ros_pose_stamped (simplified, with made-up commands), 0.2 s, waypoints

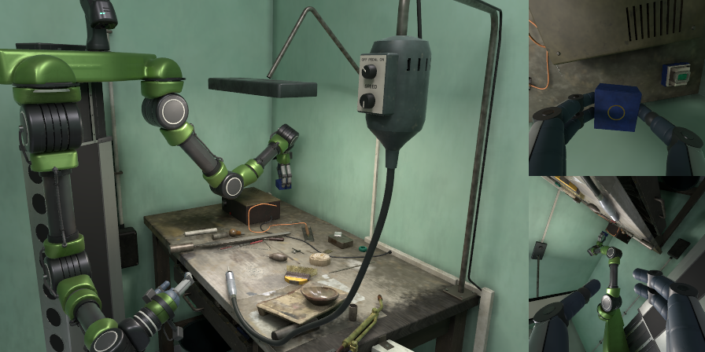R 378 -152 117, -27 96 1, -77 -21 -60, 45, tips 0 -31 145, 12 30 147, -12 31 147. L 276 785 138, 1 7 -100, -64 76 5, 50, tips 0 33 145, 12 -34 147, -12 -34 146. Base. Camera 984 -968 645, -40 88 -25, 91 42 1
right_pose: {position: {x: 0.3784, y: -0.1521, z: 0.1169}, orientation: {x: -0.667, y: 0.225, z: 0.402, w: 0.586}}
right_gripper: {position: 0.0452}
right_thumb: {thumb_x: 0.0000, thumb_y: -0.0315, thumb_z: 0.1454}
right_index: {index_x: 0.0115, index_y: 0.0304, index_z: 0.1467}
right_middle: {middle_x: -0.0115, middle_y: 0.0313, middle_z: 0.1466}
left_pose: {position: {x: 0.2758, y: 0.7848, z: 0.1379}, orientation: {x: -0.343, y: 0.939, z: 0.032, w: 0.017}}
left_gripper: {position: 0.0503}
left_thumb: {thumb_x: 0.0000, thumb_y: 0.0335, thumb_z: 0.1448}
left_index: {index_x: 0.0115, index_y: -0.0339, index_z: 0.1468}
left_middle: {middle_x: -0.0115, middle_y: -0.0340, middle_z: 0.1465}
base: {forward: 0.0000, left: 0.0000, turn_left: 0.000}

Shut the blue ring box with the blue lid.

right_pose: {position: {x: 0.3784, y: -0.1521, z: 0.1169}, orientation: {x: -0.666, y: 0.225, z: 0.402, w: 0.586}}
right_gripper: {position: 0.0457}
right_thumb: {thumb_x: 0.0000, thumb_y: -0.0310, thumb_z: 0.1450}
right_index: {index_x: 0.0115, index_y: 0.0302, index_z: 0.1467}
right_middle: {middle_x: -0.0115, middle_y: 0.0317, middle_z: 0.1468}
left_pose: {position: {x: 0.2155, y: 0.8317, z: 0.1132}, orientation: {x: -0.413, y: 0.911, z: 0.014, w: 0.007}}
left_gripper: {position: 0.0356}
left_thumb: {thumb_x: 0.0000, thumb_y: 0.0204, thumb_z: 0.1421}
left_index: {index_x: 0.0115, index_y: -0.0220, index_z: 0.1448}
left_middle: {middle_x: -0.0115, middle_y: -0.0231, middle_z: 0.1445}
